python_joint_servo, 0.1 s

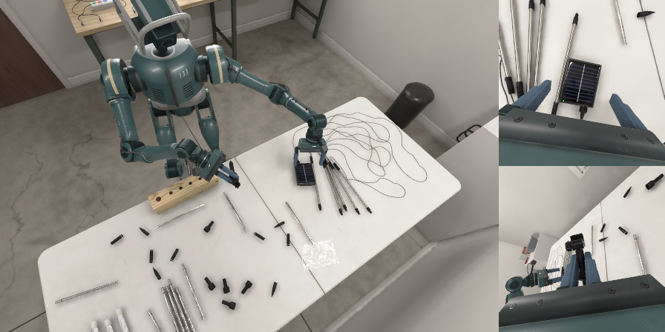R joints 62 0 -50 83 -142 54 57, 593 157 969, 60 71 -38, 38 -67 -64, 12. L joints 42 57 -14 73 64 -90 161, 536 521 836, 37 -10 -92, -23 -97 1, 110. Torso joints 267. Base. Camera 975 74 1770, -46 17 -87, 27 96 4
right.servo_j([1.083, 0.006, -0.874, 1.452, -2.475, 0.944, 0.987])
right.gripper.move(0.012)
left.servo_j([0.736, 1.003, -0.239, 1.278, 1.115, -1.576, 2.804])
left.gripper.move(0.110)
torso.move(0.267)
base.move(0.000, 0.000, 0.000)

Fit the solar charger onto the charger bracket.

right.gripper.move(0.000)
left.servo_j([0.711, 1.002, -0.234, 1.280, 1.114, -1.555, 2.797])
